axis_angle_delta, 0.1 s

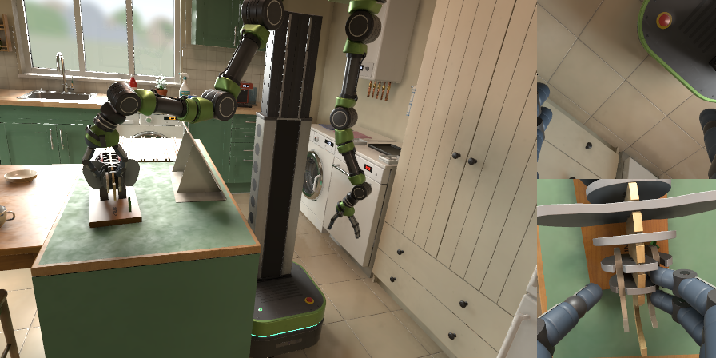R 294 -754 1045, -15 6 -99, -9 99 8, 42, tips 0 -31 146, 12 29 146, -12 29 146. L 145 266 650, 8 6 -100, -82 -56 -10, 126, tips 0 75 145, 12 -74 147, -12 -74 147. Base. Camera 1376 -671 1427, -87 36 -34, 35 93 9

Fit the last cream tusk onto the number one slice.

right position: 0.0 0.0 0.0; gripper: 4.2; thumb: 0.0 -0.1 -0.1; index: 0.0 0.0 0.0; middle: 0.0 0.0 0.0
